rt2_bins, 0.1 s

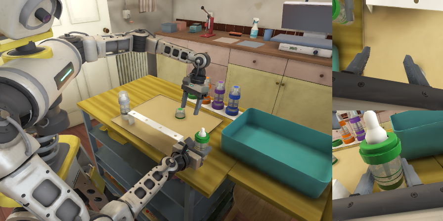R 508 103 54, 71 67 -18, 69 -73 0, 50. L 479 252 139, -21 -15 -97, -58 82 0, 68. Base. Camera 337 -503 603, 4 85 -53, 100 -6 -2

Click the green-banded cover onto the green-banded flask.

0 128 128 128 128 128 128 163 127 139 124 125 131 142 98 128 128 128
